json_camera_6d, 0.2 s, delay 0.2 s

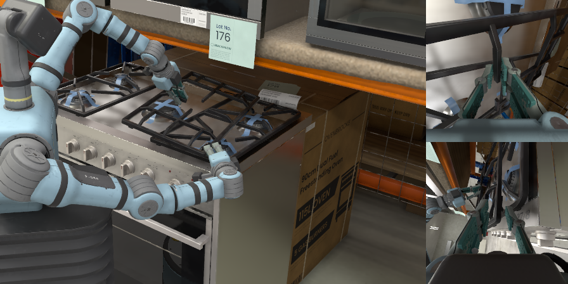R 3 36 1709, -18 -31 93, 25 90 35, 31. L -115 -150 1977, 30 54 79, 43 -81 39, 14. Camera 1719, 4 -90 -44
{"right": {"position": [0.003, 0.036, 1.709], "rotation": [0.950, -0.298, 0.089, 0.250, 0.903, 0.350], "gripper": 0.031}, "left": {"position": [-0.115, -0.150, 1.977], "rotation": [-0.849, -0.224, 0.478, 0.433, -0.814, 0.387], "gripper": 0.014}}

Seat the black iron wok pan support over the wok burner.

{"right": {"position": [0.028, 0.052, 1.634], "rotation": [0.948, -0.304, 0.089, 0.255, 0.900, 0.354], "gripper": 0.060}, "left": {"position": [-0.130, -0.172, 1.995], "rotation": [-0.834, -0.246, 0.493, 0.455, -0.813, 0.364], "gripper": 0.000}}
